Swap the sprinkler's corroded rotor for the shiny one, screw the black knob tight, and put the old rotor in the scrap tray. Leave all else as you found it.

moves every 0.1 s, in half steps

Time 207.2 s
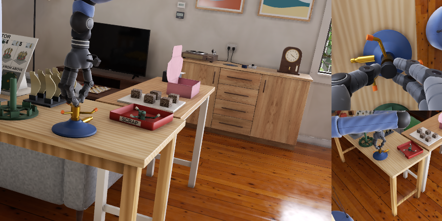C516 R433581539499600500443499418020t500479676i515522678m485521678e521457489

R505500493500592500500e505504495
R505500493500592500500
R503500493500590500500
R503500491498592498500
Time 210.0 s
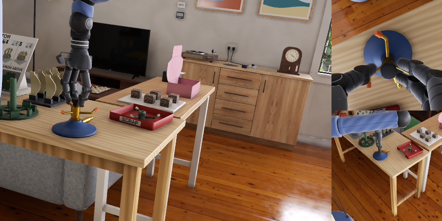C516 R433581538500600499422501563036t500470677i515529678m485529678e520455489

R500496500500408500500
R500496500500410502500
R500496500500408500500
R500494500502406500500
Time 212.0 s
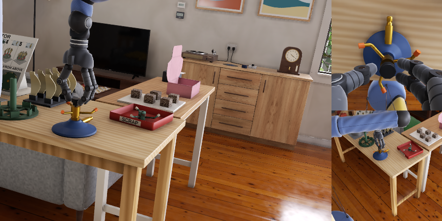C516 R433581538500600500597500476036t500470677i515529678m485529678e520456490

R499496496500408500500
R501496496500408500500
R501496496500408502500t500506500i500495500m500495500
R501496494500408502500
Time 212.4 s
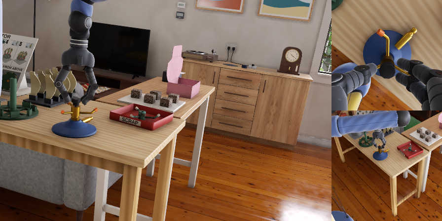C516 R433581538500600500589500545034t500471677i515527678m485528678e520455490

R501498494500420500500t500506500i500495500m500495500e500504500
R500498498500454500500t500505500i500495500m500495500
Rt500502500i500499500m500499500
Rt500506498i500497499m500497499
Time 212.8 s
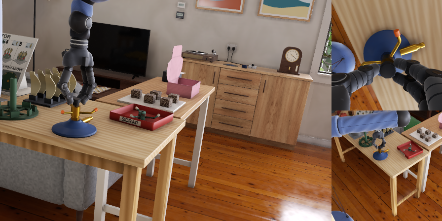C516 R433581538500600499566501575024t500476677i515523678m485522678e520455490

Rt500510496i500494498m500494498
R500496498500512500500t500512495i500492497m500493497
R500496498500546500500t500513495i500491497m500492497
R500496500502580498500
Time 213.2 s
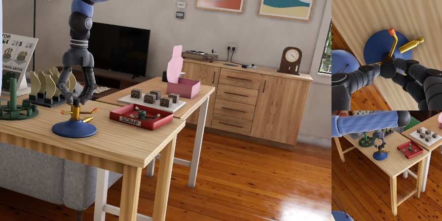C516 R433581538500600499582501557021t500478676i515521678m485521677e520455490

R500496500502592498500t500512496m500493498
R500496500500594500500
R500496500500594500500
R502496500500594500500e504508497
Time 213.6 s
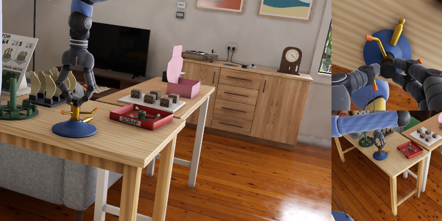C516 R432581538500600499599500489021t500478676i515521678m485521677e519455490

R502496500500594500500
R502496500500594498500
R502496500500594498500
R502496500502594500500
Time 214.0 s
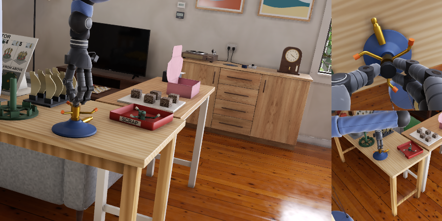C516 R432581539500600499568500426021t500478676i515521678m485521677e520456490

R504496499502594500500
R504496499500594498500
R504496497500594498500
R504496497500594500500
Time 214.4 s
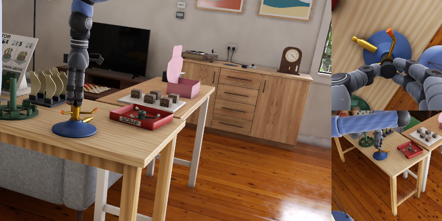C516 R433581539500600500503500400021t500478676i515521678m485521677e520455490

R504496497500594500500e502504498
R504496497500594500500
R503496495500594500500
R503496495500592498500
